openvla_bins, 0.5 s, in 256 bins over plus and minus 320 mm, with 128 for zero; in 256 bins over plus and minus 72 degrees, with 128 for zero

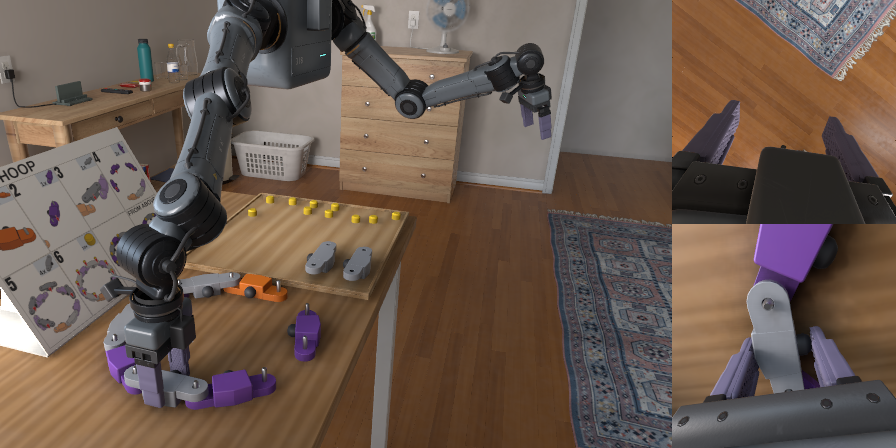R -246 232 813, -2 92 40, 29 -38 88, 56. L 582 -278 1614, 29 80 53, 18 50 -85, 94. Base. Camera 561, 2 -92 -40

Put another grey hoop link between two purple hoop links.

128 126 127 128 128 128 185 128 128 128 128 128 128 255 128 128 128
